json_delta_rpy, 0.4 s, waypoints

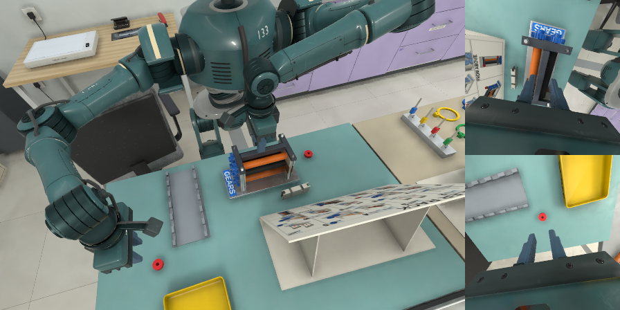R 483 -384 154, 0 -1 -100, 100 -7 0, 27. L 317 -28 172, 0 0 -100, -100 9 0, 29. Base. Camera 690 -193 661, -59 14 -80, 32 95 -7

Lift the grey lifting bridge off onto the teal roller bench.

{"right": {"position": {"x": 0.2, "y": -0.2, "z": -0.4}, "rotation": {"roll": 0.2, "pitch": 0.0, "yaw": 0.3}}, "left": {"position": {"x": 0.9, "y": -9.4, "z": 1.0}, "rotation": {"roll": -0.4, "pitch": -0.2, "yaw": 0.1}}, "base": {"forward": -0.2, "left": 0.3, "turn_left": 0.0}}
